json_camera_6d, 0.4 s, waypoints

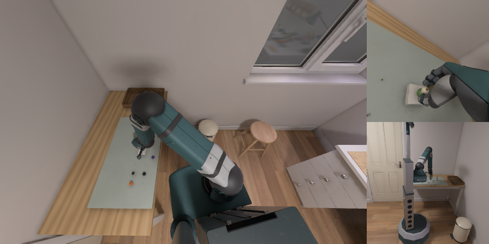R -300 183 858, 0 56 83, -85 -43 29, 26, tips 15 26 124, 24 67 126, 6 67 125. Base. Camera 892, 0 -56 -83
{"arm": {"position": [-0.300, 0.183, 0.858], "rotation": [-0.519, 0.706, -0.482, -0.855, -0.429, 0.293], "gripper": 0.026, "thumb": [0.015, 0.026, 0.124], "index": [0.024, 0.067, 0.126], "middle": [0.006, 0.067, 0.125]}, "base": [0.000, 0.000, 0.000]}

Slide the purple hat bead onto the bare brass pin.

{"arm": {"position": [-0.298, 0.161, 0.826], "rotation": [-0.523, 0.702, -0.482, -0.852, -0.433, 0.295], "gripper": 0.032, "thumb": [0.015, 0.023, 0.124], "index": [0.024, 0.070, 0.126], "middle": [0.006, 0.070, 0.125]}, "base": [0.000, 0.000, 0.000]}
